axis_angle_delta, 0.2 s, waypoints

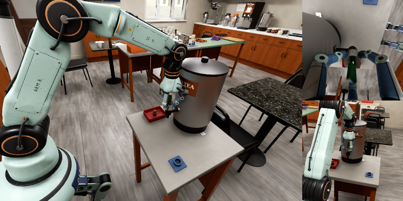R 500 25 974, 2 0 -100, -93 37 -2, 36, tips 0 -26 146, 21 13 146, -23 13 146. Camera 211 -436 1365, 32 76 -57, 93 -37 3

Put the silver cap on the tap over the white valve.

position: 0.0 0.0 -0.5; rotation: 0.00 -0.01 -1.00 1.5; gripper: 2.1; thumb: 0.0 0.9 -0.3; index: -1.3 -0.7 -0.6; middle: 1.3 -0.8 -0.6
